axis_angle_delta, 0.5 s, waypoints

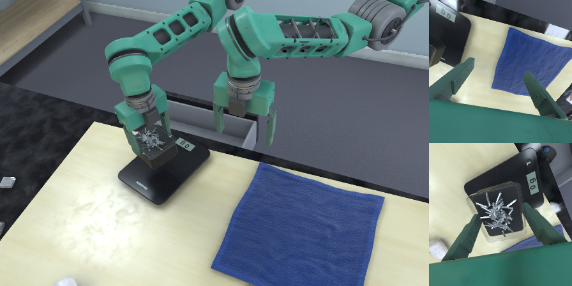R 502 -314 321, 0 0 -100, -91 42 0, 84. L 470 -78 401, 0 0 -100, 0 100 0, 104. Base. Camera 992 117 993, -59 -31 -74, -39 92 -7

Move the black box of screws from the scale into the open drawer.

right position: 0.0 0.0 0.8; rotation: -0.05 0.23 -0.97 1.3; gripper: 7.6
left position: 0.0 0.0 0.0
